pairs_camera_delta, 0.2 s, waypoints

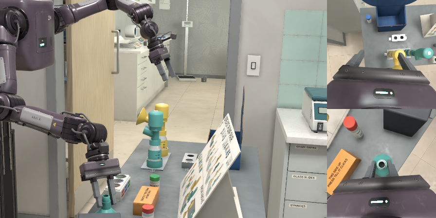R -167 271 1341, 22 94 -25, -87 8 -48, 33. L 23 -138 1928, 40 91 7, -31 20 -93, 100. Base. Camera 1471, 3 -98 -22

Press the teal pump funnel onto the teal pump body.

R: position x=+0 y=+0 z=+0 grip=-12 | L: position x=+0 y=+0 z=+0 rotation rx=+0.0 ry=+0.0 rz=+0.1
